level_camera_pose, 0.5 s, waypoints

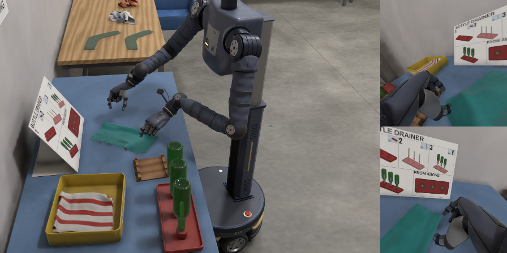R -341 1050 1618, -10 92 -38, -97 0 25, 32, tips 15 14 124, 15 79 125, 7 44 74, -10 40 66, -21 39 60. L -185 1076 1439, -47 88 -3, 53 31 79, 21, tips 15 -22 124, 15 -71 125, 6 -44 74, -10 -41 66, -22 -39 60. Base. Camera 1163, 1 58 81, 100 -2 0
R415762655490592462403500525032t500500500i500500500m500500500r500500500l500500500 L454769610453588497553531579021t500500500i500500500m500500500r500500500l500500500 B500500500

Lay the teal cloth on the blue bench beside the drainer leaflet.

R415763655490592462403500524033m500499500r500500499 L432748615420558514553558562020m500500499l500500499
